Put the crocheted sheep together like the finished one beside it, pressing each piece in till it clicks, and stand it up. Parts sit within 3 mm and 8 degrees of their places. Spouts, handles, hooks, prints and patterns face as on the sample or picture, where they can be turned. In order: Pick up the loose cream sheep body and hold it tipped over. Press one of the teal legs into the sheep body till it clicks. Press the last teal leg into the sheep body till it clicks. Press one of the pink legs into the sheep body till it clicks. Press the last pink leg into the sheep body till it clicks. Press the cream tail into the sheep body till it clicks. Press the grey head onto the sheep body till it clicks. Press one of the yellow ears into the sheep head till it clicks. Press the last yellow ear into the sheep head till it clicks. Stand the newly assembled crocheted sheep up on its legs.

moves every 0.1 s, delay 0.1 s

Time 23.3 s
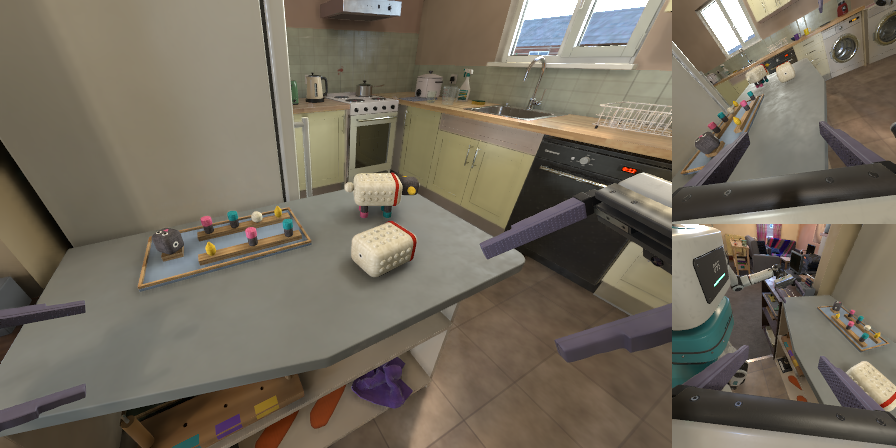C532 R552555303416554499498500600128e632572257 L406594311573534559552529420128e388594207

hold
B504500494
B513500479
B524499462
R501501502 L501501503 B531499452
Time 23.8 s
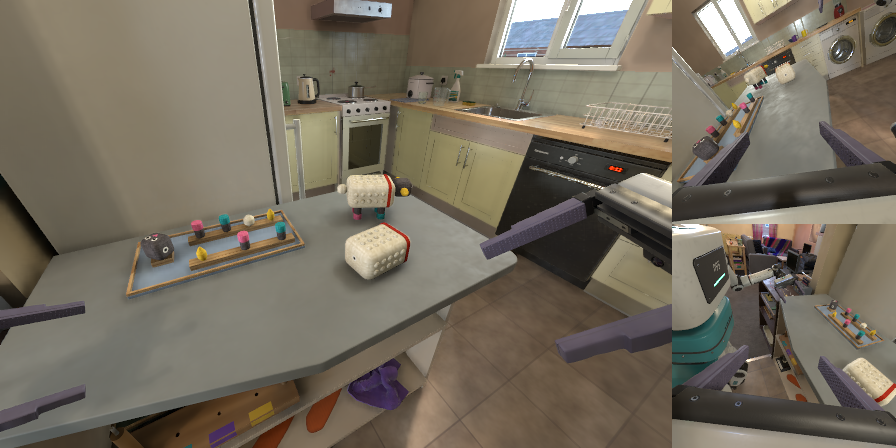C532 R552554303416554499498499600128e631572258 L405593311573534560552529420128e388594204

B531499453
B523499464
B511499482
hold
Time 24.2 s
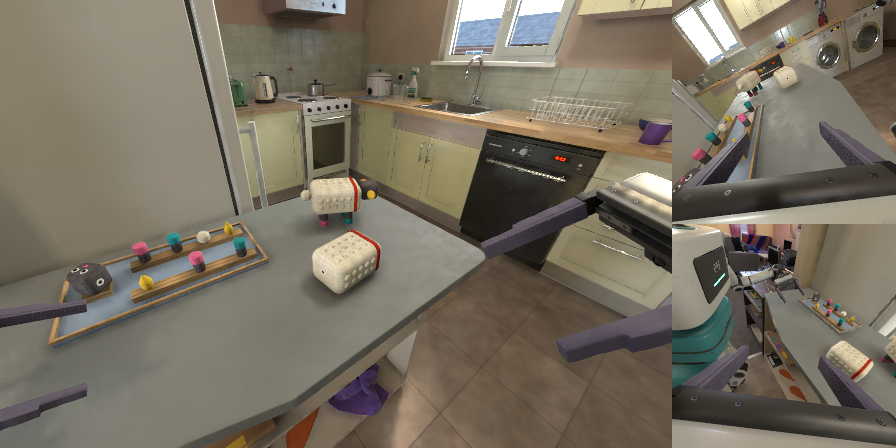C532 R552555302416554499498500600128e631572257 L406594311573535559552529419128e388594205

R499499498 L499499497
hold
hold
hold
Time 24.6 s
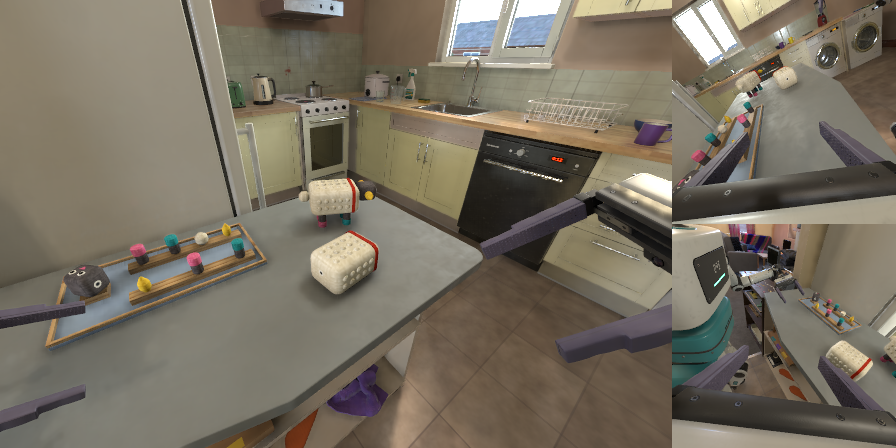C532 R552555303416554499498500600128e632572257 L406594311573534559552529420128e388594207

R500500500
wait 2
L508499504499499500500
L518499510498499500500
L529498516497499500500
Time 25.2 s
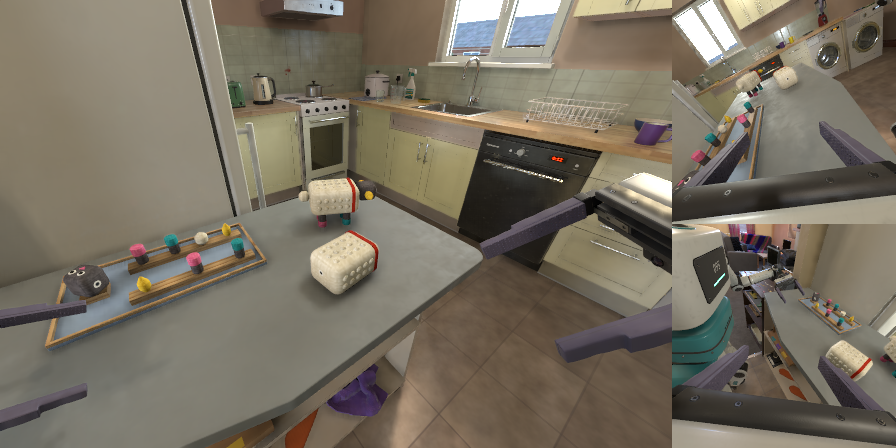C532 R552555303416554499498500600128e632572257 L407593312572535560552529420128e388594207

L536497520496498500500
L541496522495497500500
L543496524495497500500
L543497524495497500500e504503525
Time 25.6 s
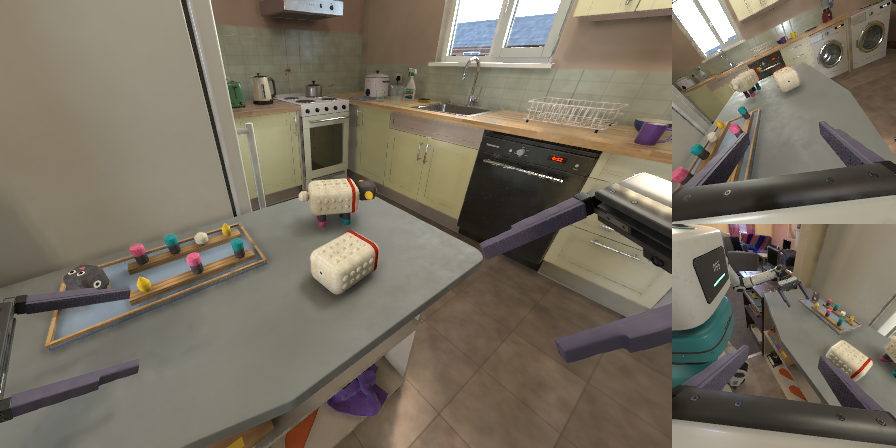C532 R552555303416554499498500600128e632572257 L422592320571539559554524419128e388594212

L543497524495497500500e506504528
L543496524495497500500e508502531
L543496524495497500500e510502534
L544497524495497500500e513502536
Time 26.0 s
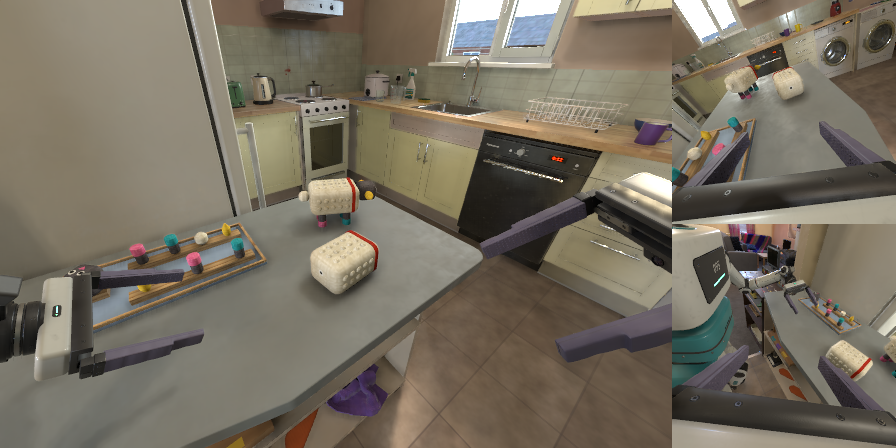C532 R552555303416554499498500600128e632572257 L441591331568543559558517420128e390595224

L544497524495497500500e517502538
L543496524495496500500e521500539
L543496524495496501500e524499539
L544496524495497501500
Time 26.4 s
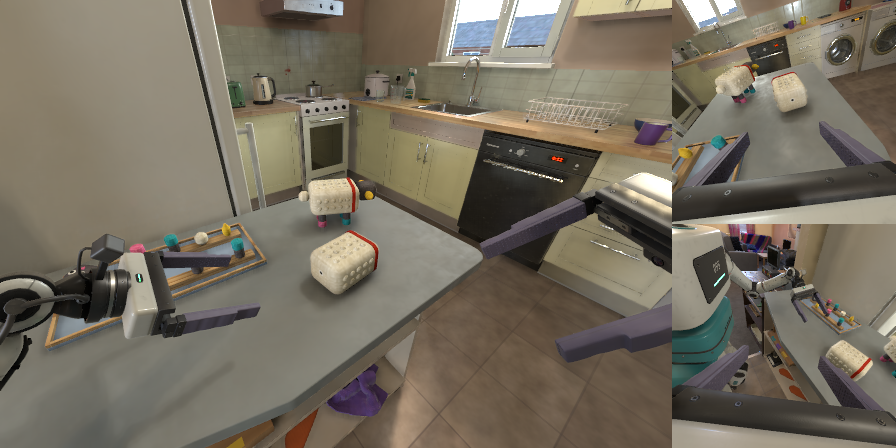C532 R552555303416554499498500600128e632572257 L460589342565548558561511422128e397596241

L544497524495497500500
L543497524495497500500
L542497523495497500500
L540497522496497500500
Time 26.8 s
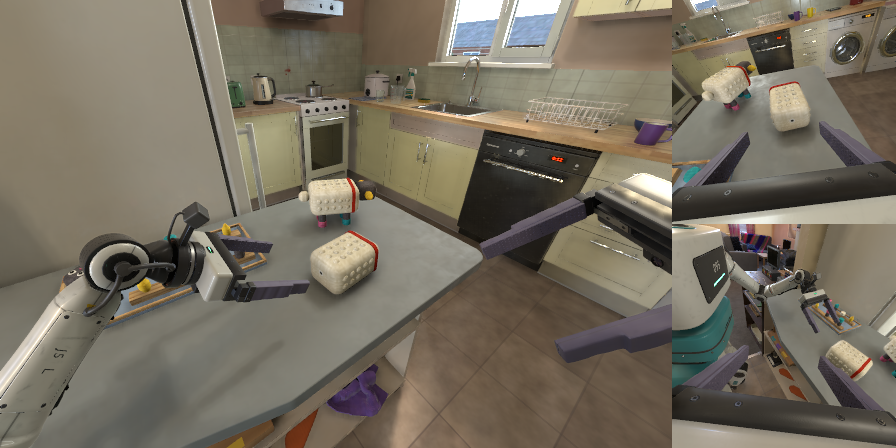C532 R552555303416554499498500600128e632572257 L480588353562553557565505424128e409593258

L537497520496498500500
L527497515497498500500
L516498509
L507500504499499500500
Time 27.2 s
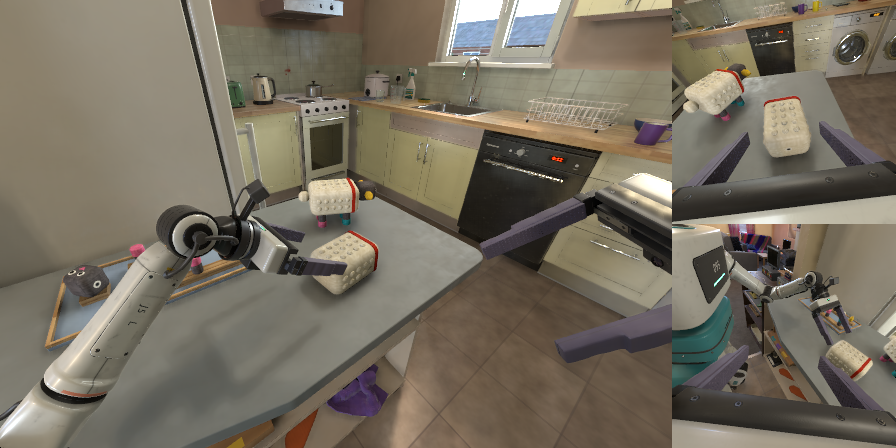C532 R552555303416554499498500600128e631572257 L495586361560557556567501426128e421588270

L503500502
hold
L501500500e503503499
hold
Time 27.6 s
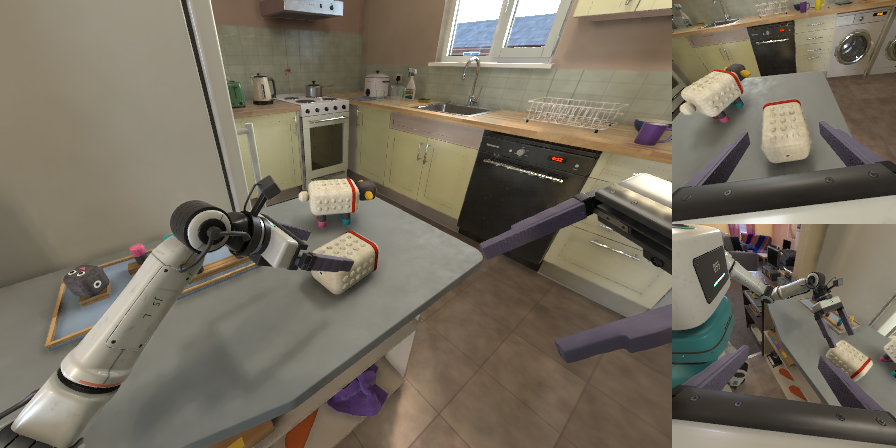C532 R552555303416554499498500600128e631572257 L498586363560558556568500427128e423587271

hold
hold
L503508504
L507517507
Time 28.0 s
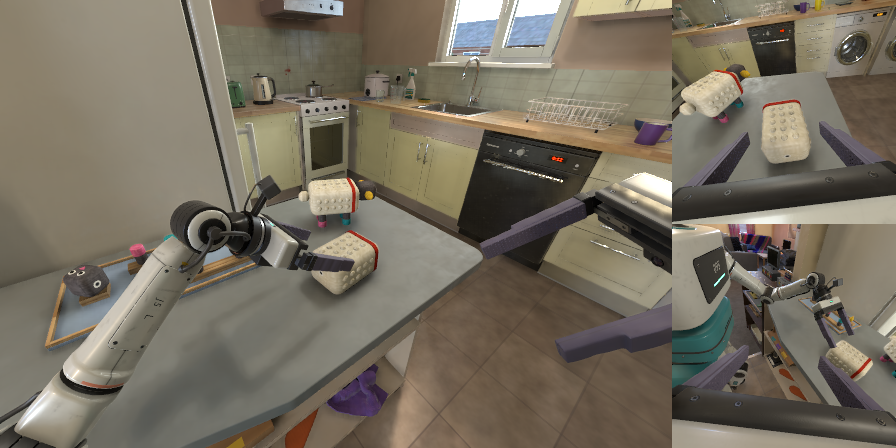C532 R552555303416554499498500600128e632572257 L498586362560557556568500427128e424588271

L511526511
L513530513500499500500
L514530512
L512527511
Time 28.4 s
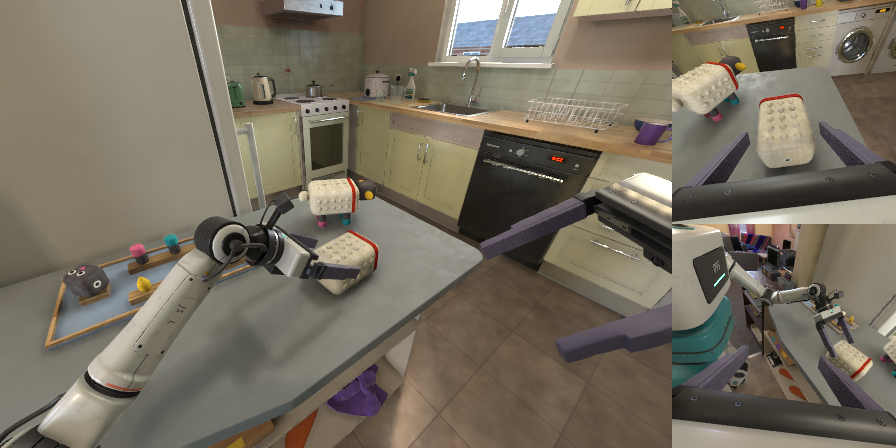C532 R552555303416554499498500600128e632572257 L502597367560558556568500427128e428590271

L509521509
L506515507
L504508504
hold
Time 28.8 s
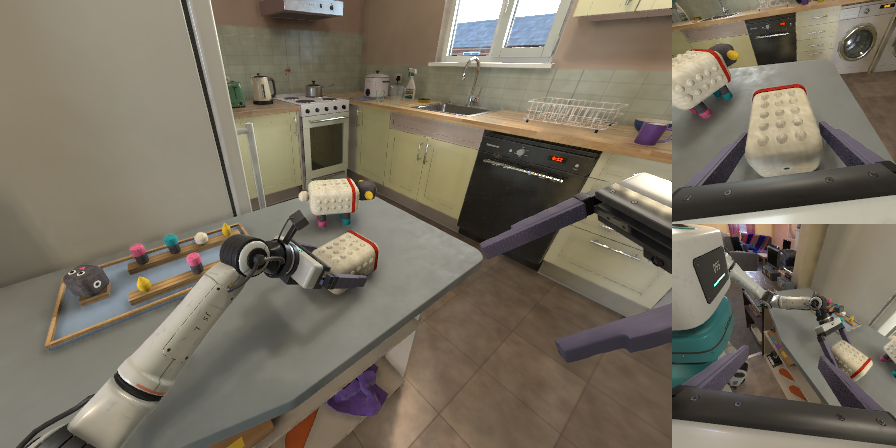C532 R552555303416554499498500600128e632572257 L506606371560558556568500427128e432591271

hold
hold
L500500500500500500460
L500500500500500500460
L500500500500500500460
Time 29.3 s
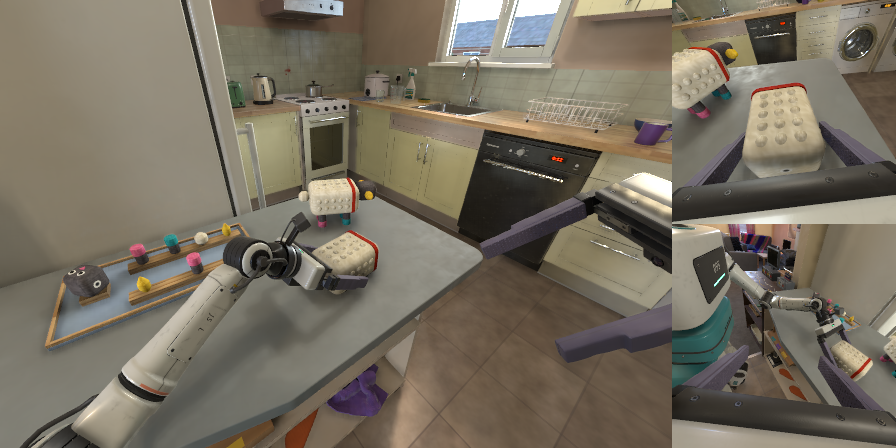C532 R552555303416554499498500600128e632572257 L507607371560558556568500427126e432591271

L500500500500500500460
L500500500500500500490
L500500500500500500490
L500500500500500500490
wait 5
L500491499
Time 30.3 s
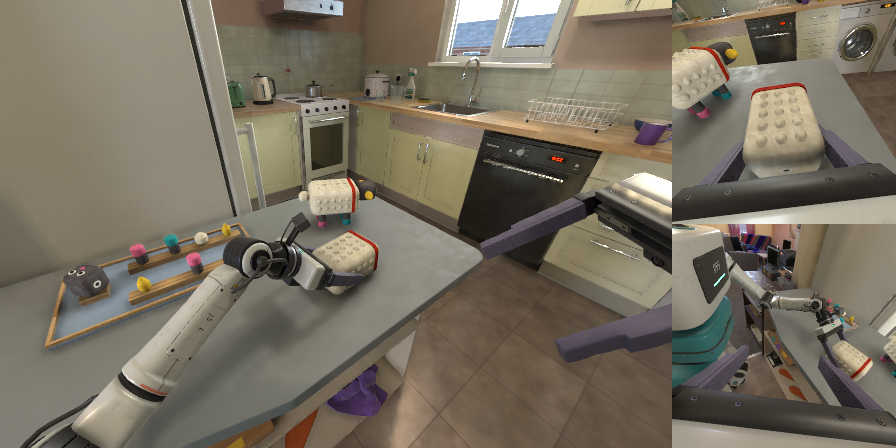C532 R552555303416554499498500600128e632572257 L507607371560558556568500427103e432591271

L500483499499500499500
L501481497494500496500
L503483493490499492500
L503487491487499491500e506495505
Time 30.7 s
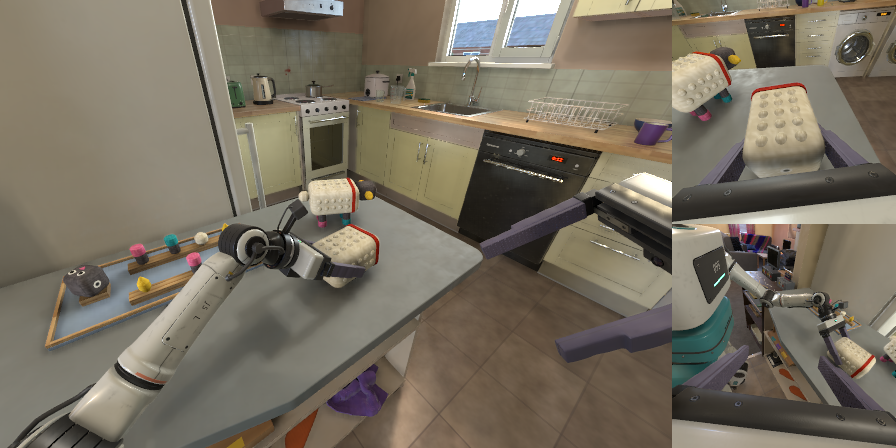C532 R552555303416554499498500600128e632572257 L507601370562558553568493428103e432589273

L504490490486500490500
L505490490485500490500
L504490490485499490500
R497502505503499501500 L504490490485499490500
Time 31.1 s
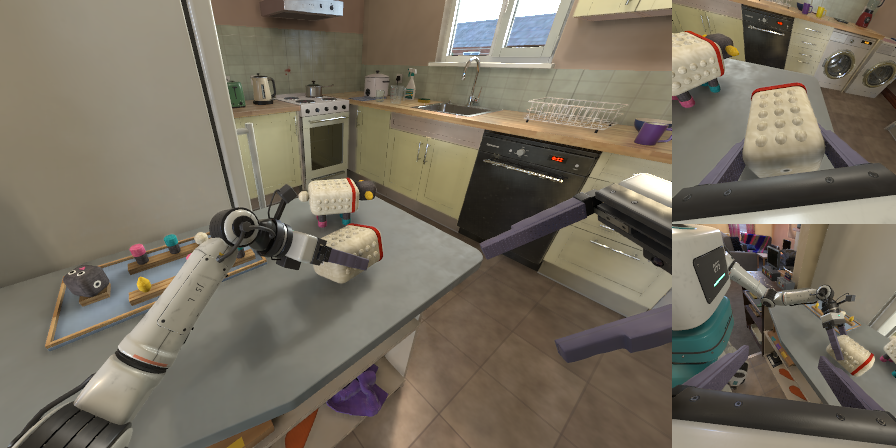C532 R552555303416554499498500600128e632572257 L509596366570558540566467433103e434587275

R495504511507498503500 L504490490485499490500
R492506517511497505500 L504490491485499490500
R489507522514496506500 L503490491485499489500
R488507525516495507500 L503489490485499489500
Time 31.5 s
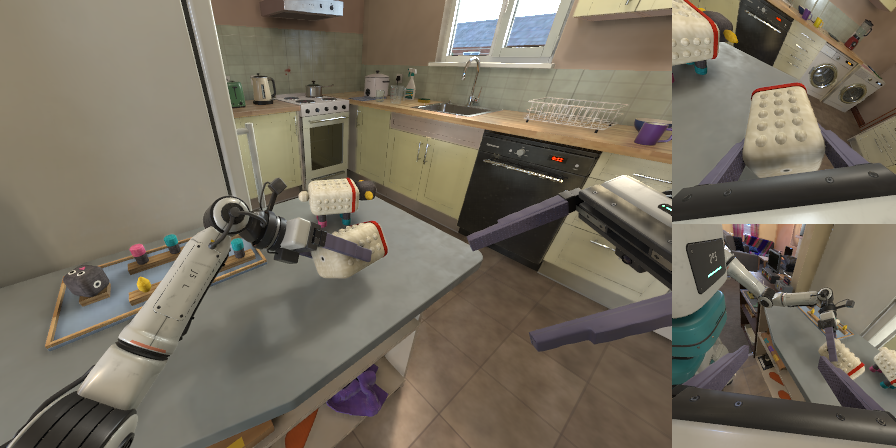C532 R549557308413549502495487599128e630575258 L511591362579554528560442445103e436584277

R488508526516495507500 L504489490485499490500
R488508525516495507500 L504489490485500490500
R488508525516495508500 L504489491485500490500
R487508525516496508500 L503489491485499490500e507501500
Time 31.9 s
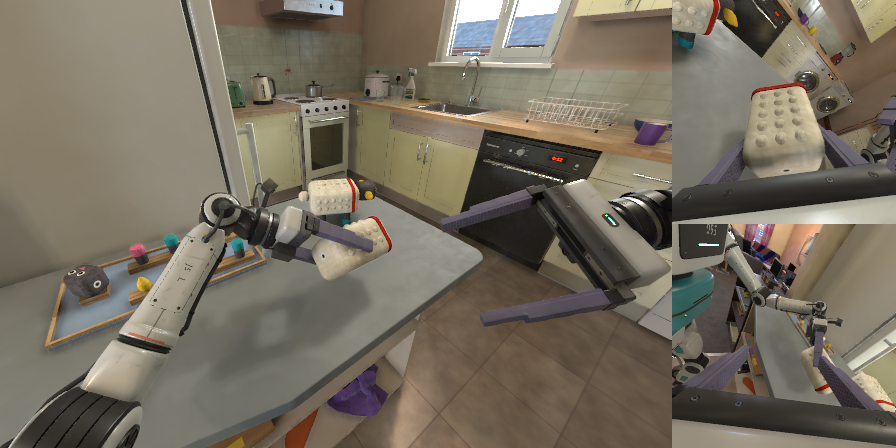C532 R544560320408539505489462592128e624583262 L512587357587546517549422461103e437583278

R487508525517496507500 L503489491485499490500
R488508525517496507500 L503488491485499489500
R488508525516496507500 L503488491485499489500
R488508524516495507500 L503489491485500490500
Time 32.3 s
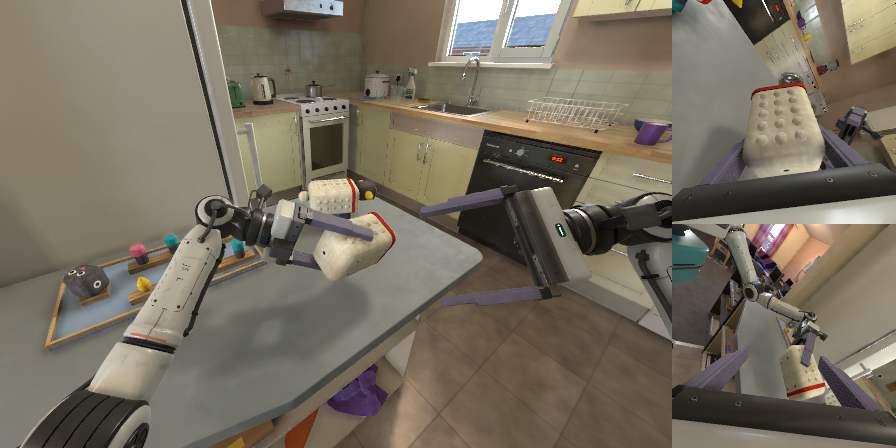C532 R538564331404526507489439579128e615591266 L514581353593534509536408482103e439584277

R489508524516495507500 L503488491485500490500
R489508524516496507500 L503488492486499490500
R488508524517496507500 L503488491486499490500
R488509524517496507500 L503487491485499489500
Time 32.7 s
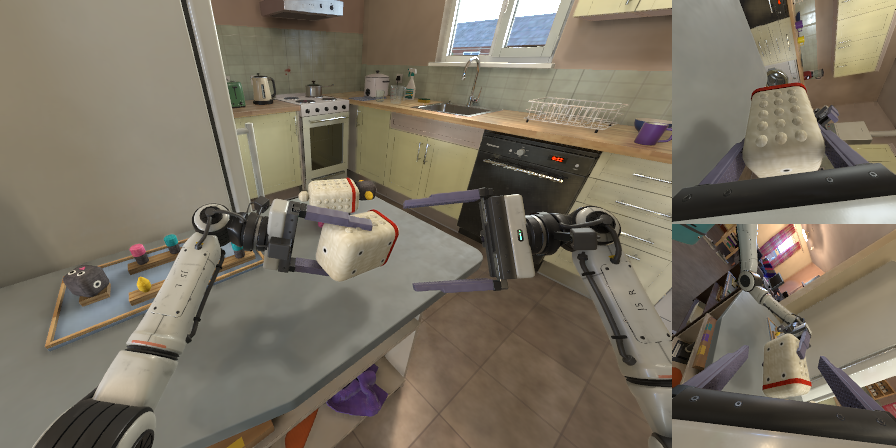C532 R533568341401513504492421560128e605596273 L515576349598521504521402504103e441586276

R488508524516496507500 L503488492485500489500
R485507521514496506500 L503488493486500490500
R481506517512497505500 L502489494487499491500
R475504511508498503500 L501491495490499493500e508508494
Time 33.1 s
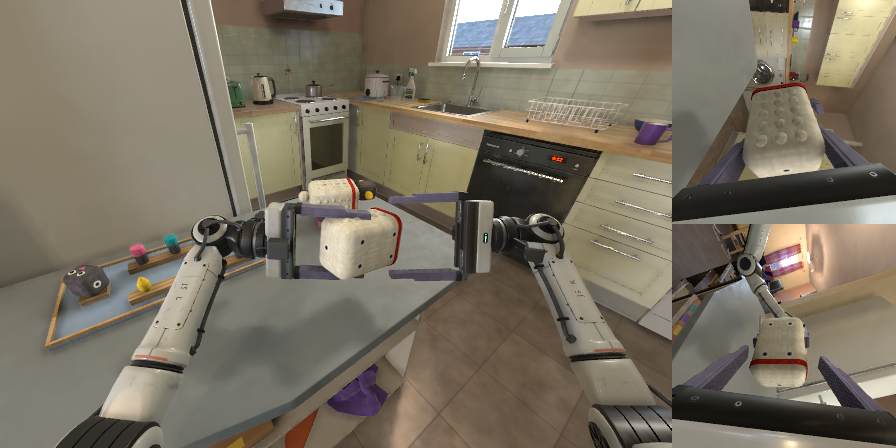C532 R526571351400502498498408540128e594597281 L516571346600506502505404526103e443589274

R470503506505499501500 L501495497493500495500
R473501502 L501497498
R480500500
R489500499
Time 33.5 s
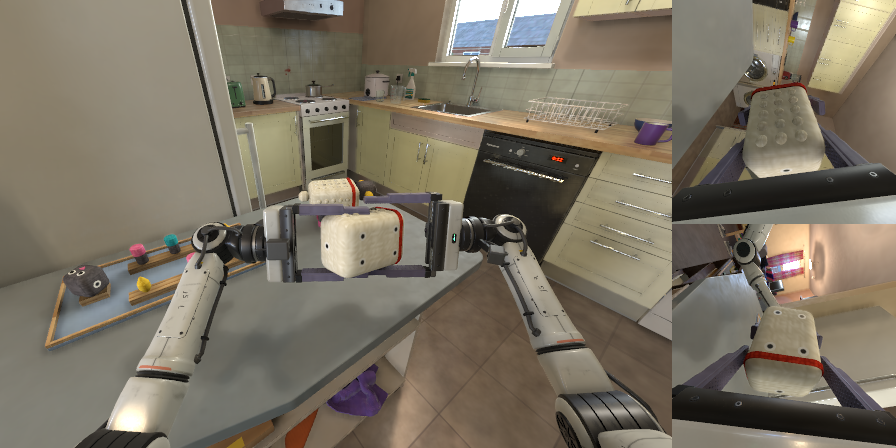C532 R514572353400500497499406534128e587597285 L517569345600500502499406534103e445592272

R497500500
hold
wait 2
R500500500500500500460
R500500500500500500460
